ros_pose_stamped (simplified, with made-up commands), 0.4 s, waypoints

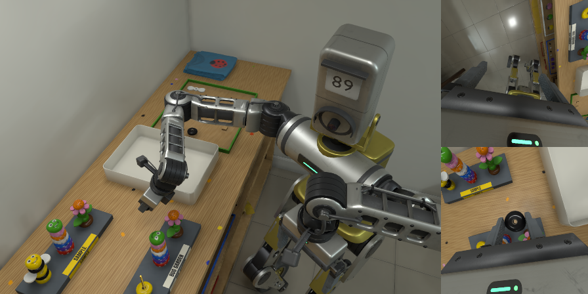R 471 -296 191, 23 -44 -87, -88 -47 1, 43. L 358 186 399, 0 0 -100, 0 -100 0, 110. Base. Camera 720 382 1069, -44 -58 -69, -80 61 1
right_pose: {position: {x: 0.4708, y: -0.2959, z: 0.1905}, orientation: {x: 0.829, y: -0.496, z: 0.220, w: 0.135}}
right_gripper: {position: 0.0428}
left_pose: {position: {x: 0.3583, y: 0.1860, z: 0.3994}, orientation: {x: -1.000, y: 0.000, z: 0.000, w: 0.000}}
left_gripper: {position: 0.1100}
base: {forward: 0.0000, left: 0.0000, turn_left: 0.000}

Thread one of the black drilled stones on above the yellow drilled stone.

right_pose: {position: {x: 0.5194, y: -0.2077, z: 0.1973}, orientation: {x: 0.874, y: -0.413, z: 0.232, w: 0.111}}
right_gripper: {position: 0.0349}
left_pose: {position: {x: 0.3583, y: 0.1859, z: 0.3998}, orientation: {x: -1.000, y: 0.000, z: 0.000, w: 0.000}}
base: {forward: 0.0000, left: -0.0001, turn_left: 0.000}
